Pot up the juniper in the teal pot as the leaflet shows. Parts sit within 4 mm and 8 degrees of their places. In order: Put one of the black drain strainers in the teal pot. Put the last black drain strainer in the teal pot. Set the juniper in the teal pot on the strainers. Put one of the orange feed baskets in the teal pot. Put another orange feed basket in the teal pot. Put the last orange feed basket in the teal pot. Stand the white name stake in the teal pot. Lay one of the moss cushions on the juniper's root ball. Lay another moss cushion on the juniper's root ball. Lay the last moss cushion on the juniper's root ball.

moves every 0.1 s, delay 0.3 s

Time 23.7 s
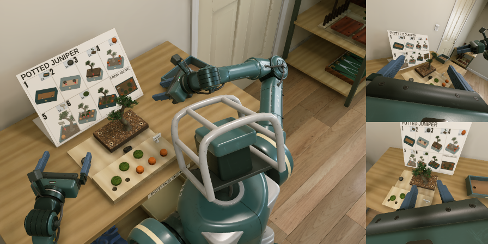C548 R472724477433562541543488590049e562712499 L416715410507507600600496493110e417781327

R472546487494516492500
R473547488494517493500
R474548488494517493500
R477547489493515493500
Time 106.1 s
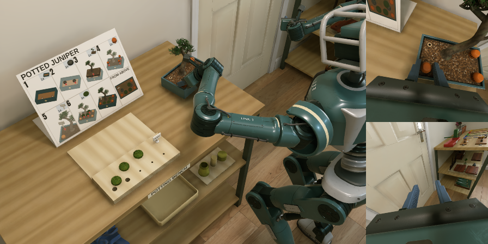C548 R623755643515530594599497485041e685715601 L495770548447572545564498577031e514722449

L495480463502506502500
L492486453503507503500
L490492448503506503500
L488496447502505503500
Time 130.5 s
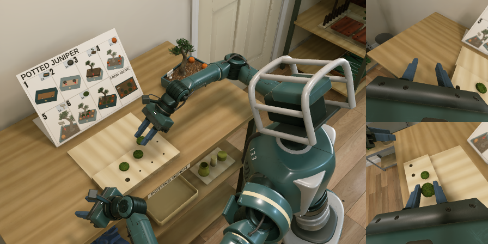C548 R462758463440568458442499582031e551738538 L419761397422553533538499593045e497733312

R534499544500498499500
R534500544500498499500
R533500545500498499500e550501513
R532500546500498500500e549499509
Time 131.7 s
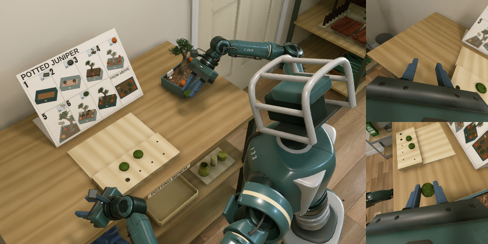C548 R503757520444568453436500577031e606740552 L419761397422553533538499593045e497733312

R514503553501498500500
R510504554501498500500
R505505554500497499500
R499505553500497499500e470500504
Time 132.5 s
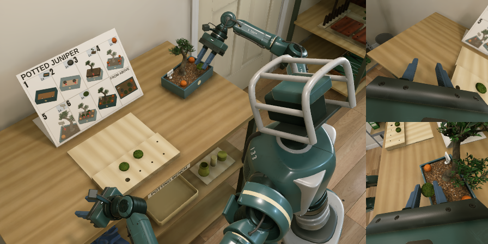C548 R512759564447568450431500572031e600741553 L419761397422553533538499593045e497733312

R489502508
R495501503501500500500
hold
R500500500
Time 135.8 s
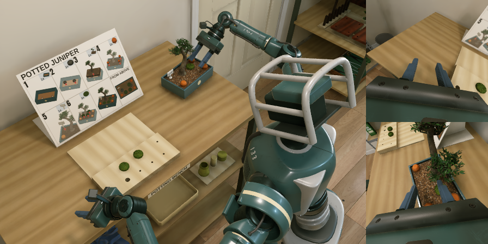C548 R510761563439563453438500579050e607742552 L419761397422553533538499593045e497733312

R482500447499505502500
R477501449499504501500
R475500450499503501500e484500504
R472500451500503500500e477501505
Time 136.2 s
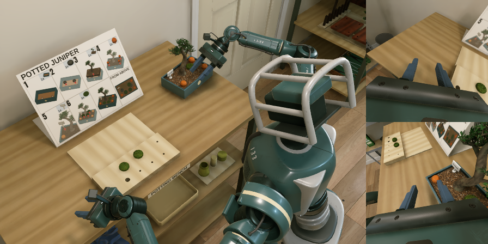C548 R506760540433560457446499584050e615741550 L419761397422553532538499593045e497733312

R471500452500503500500e470503505
R470501453500503500500e462506503
R470500454500502500500e459506502
R469501454500502499500
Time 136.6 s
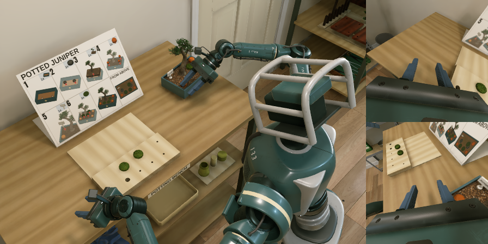C548 R495760520431560460450500586050e606742552 L419761397422553532538499593045e497733312

R468502454501502499500
R468501454501502499500
R468502455500502499500
R467503456500502499500
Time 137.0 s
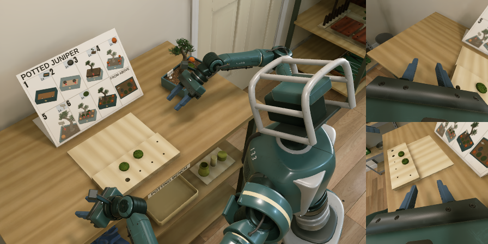C548 R482761500430561462452500588050e587744552 L419761397422553532538499593045e497733312

R467503456501502498500
R468504455501502498500e450496477
R469506455501502498500
R469507455501501498500
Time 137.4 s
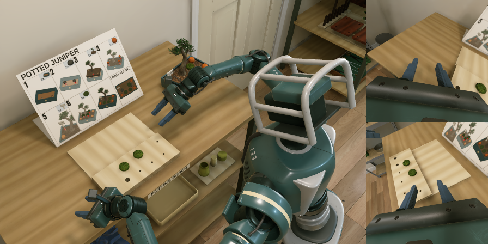C548 R468762481431563464454500589050e564744545 L419761397422553532538499593045e497733312

R469509455501501498500
R471510457501501498500
R475510459501501498500
R481509468501501498500
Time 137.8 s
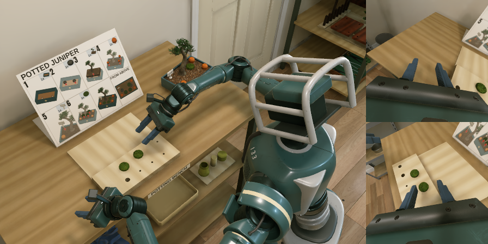C548 R455765462432566467456500590050e545744532 L419761397422553532538499593045e497733312

R486507477501501499500
R493504488
hold
hold
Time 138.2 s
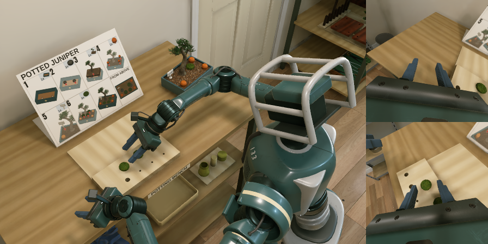C548 R447769448434568469457500590050e533744519 L419761397422553532538499593045e497733312

R500500501
hold
hold
R500500500
hold
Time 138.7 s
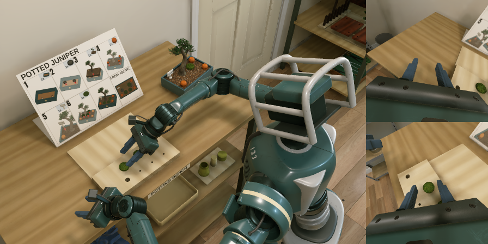C548 R446769447434568469457500590050e533744518 L419761397422553533538499593045e497733312

hold
R495505497
R490510495
R490515495
R494516497
R498515499
R499513500
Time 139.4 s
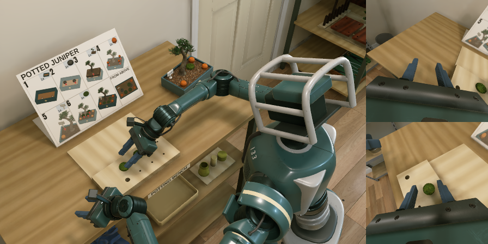C548 R443772446434568469457500590050e531746516 L419761397422553532538499593045e497733312

R500508501
R500503500
hold
R500500500500500500497
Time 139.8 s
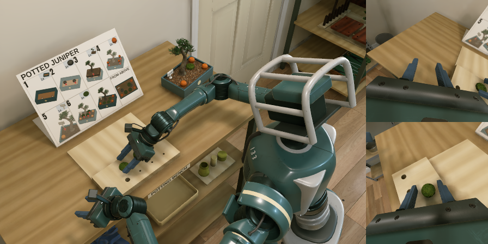C548 R442778445434568469457500590050e531749515 L419761397422553533538499593045e497733312

hold
R500500500500500500497
hold
R500500500500500500497
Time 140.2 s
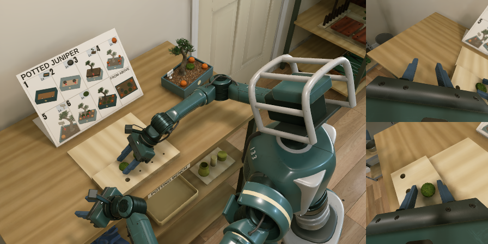C548 R442778445434568469457500590047e531749515 L419761397422553533538499593045e497733312

hold
R500500500500500500497
hold
R500500500500500500497
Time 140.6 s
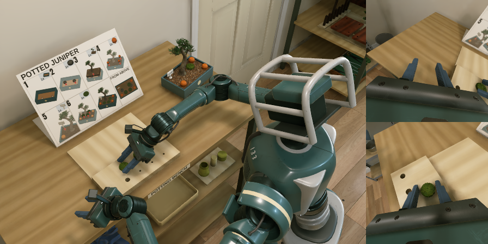C548 R442778445434568469457500590041e531749515 L419761397422553533538499593045e497733312

hold
R500500500500500500497
hold
R500500500500500500497
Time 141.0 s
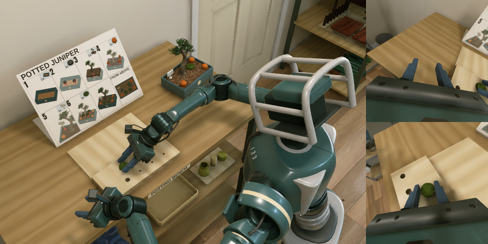C548 R442778445434568469457500590035e531749515 L419761397422553533538499593045e497733312

hold
hold
R501490502500501500500
R502480505500502500500e500485504
R508472516500507500500
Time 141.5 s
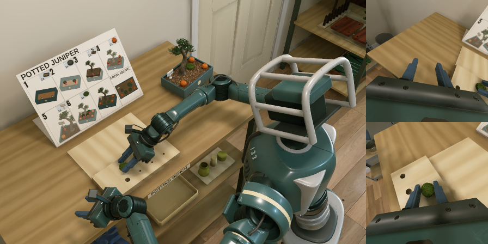C548 R442778445434568469457500590032e531749515 L419761397422553533538499593045e497733312

R515472528500513499500
R522474540500517500500
R525479546500517500500
R527486551500517500500
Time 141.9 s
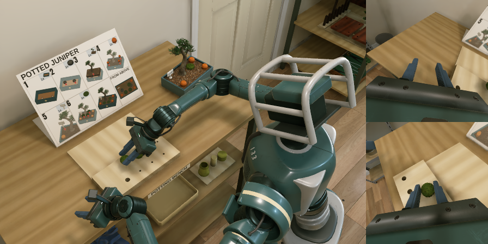C548 R446768452431568476467500594032e533742520 L419761397422553533538499593045e497733312

R528491552500517499500
R529495553500516499500
R529496552501515500500e533495527
R530498553500515500500
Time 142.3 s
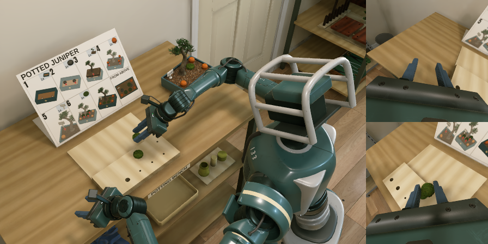C548 R457761472427568493491500600032e544739532 L419761397422553533538499593045e497733312

R529498552500515499500
R529497553500515499500
R529498552500515499500
R530498552500515499500e540496516
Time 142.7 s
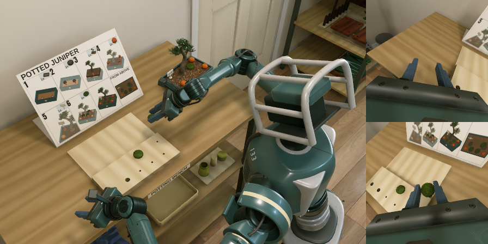C548 R469760494427568509512500599032e559738543 L419761397422553533538499593045e497734312

R530498552500515500500
R530497553501515500500
R530498552500516499500
R530498552500516499500
